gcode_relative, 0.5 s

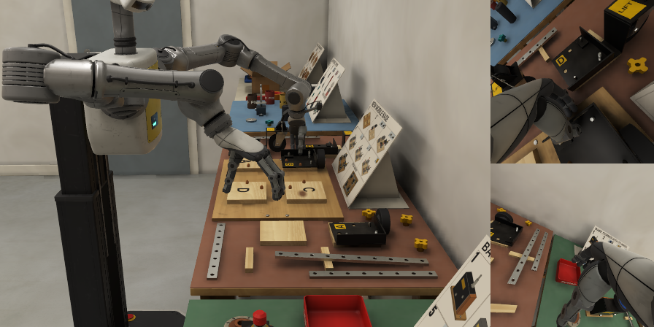R 433 -479 1073, 4 0 -100, 94 -35 4, 104, tips 9 -10 133, 25 112 135, 7 113 135, -11 113 131. L 604 426 865, -2 -45 -89, -4 -89 45, 25, tips 15 -30 134, 24 -73 135, 6 -70 135, -11 -69 131. Base. Camera 456 -1566 1508, -3 94 -33, 100 3 -2

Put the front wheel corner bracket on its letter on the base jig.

T2 G91 G1 X0.1 Y0.2 Z12.7 A0.0 B0.0 C0.0 S24.6
T2 M100 (index) 0.0 1.1 -0.2
